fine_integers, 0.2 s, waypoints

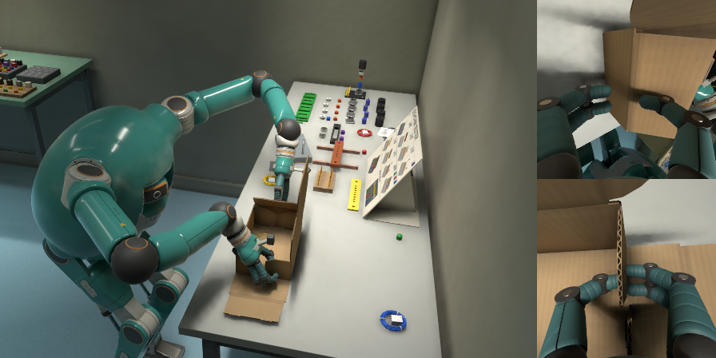R 557 -114 7, 59 11 -80, 16 -99 -3, 0, tips 0 -9 128, 12 6 131, -12 7 124. L 488 113 77, 9 -61 -79, 12 -78 61, 34, tips 0 25 129, 12 -26 131, -12 -26 130. Base. Camera 844 -1061 943, -27 80 -53, 94 34 3
55722,-11356,712,-29014,-2137,-9711,0,0,-897,12847,1151,614,13144,-1152,661,12419,48791,11259,7678,24734,1903,623,3380,0,2468,12895,1151,-2624,13073,-1151,-2621,13035,0,0,0

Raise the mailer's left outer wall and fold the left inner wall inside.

55736,-11642,-870,-28823,-2082,-10284,42,0,376,12055,1151,-480,12360,-1151,-91,12518,49000,10725,7600,24771,1911,607,3724,0,2762,12944,1151,-2585,13113,-1151,-2658,13041,-2,-9,-4
